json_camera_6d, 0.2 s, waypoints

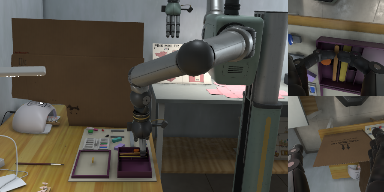R 139 -313 1649, -3 96 26, -2 26 -96, 126, tips 0 -75 145, 23 74 147, 0 74 147, -23 74 147. L -5 216 1262, 3 91 41, 5 41 -91, 2, tips 0 11 129, 23 -96 135, 0 -9 131, -23 -93 137. Base. Camera 565, 3 -96 -27
{"right": {"position": [0.139, -0.313, 1.649], "rotation": [0.999, 0.036, -0.013, -0.022, 0.264, -0.964], "gripper": 0.126, "thumb": [0.000, -0.075, 0.145], "index": [0.023, 0.074, 0.147], "middle": [0.000, 0.074, 0.147], "ring": [-0.023, 0.074, 0.147]}, "left": {"position": [-0.005, 0.216, 1.262], "rotation": [0.998, -0.045, 0.034, 0.049, 0.410, -0.911], "gripper": 0.002, "thumb": [0.000, 0.011, 0.129], "index": [0.023, -0.096, 0.135], "middle": [0.000, -0.009, 0.131], "ring": [-0.023, -0.093, 0.137]}, "base": [0.000, 0.000, 0.000]}

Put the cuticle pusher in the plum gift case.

{"right": {"position": [0.139, -0.312, 1.649], "rotation": [0.999, 0.036, -0.013, -0.022, 0.264, -0.964], "gripper": 0.126, "thumb": [0.000, -0.075, 0.145], "index": [0.023, 0.074, 0.147], "middle": [0.000, 0.074, 0.147], "ring": [-0.023, 0.074, 0.147]}, "left": {"position": [-0.005, 0.216, 1.262], "rotation": [0.998, -0.044, 0.033, 0.048, 0.410, -0.911], "gripper": 0.000, "thumb": [0.000, 0.010, 0.128], "index": [0.023, -0.097, 0.135], "middle": [0.000, -0.008, 0.130], "ring": [-0.023, -0.093, 0.137]}, "base": [0.000, 0.000, 0.000]}
